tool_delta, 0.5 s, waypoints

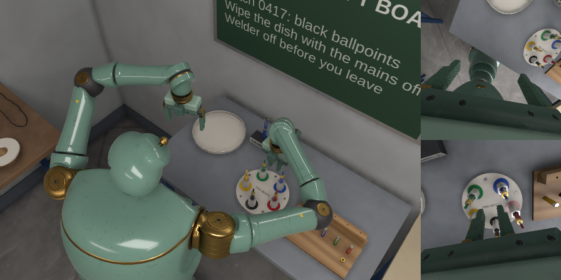R 207 1166 775, 0 100 1, 76 1 -65, 24. L -111 965 825, 0 100 0, 93 0 -36, 110. Base. Camera 2166, -2 79 61, 100 3 0

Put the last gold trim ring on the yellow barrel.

R454681523500499500500 L500500500500500500500 B500500500
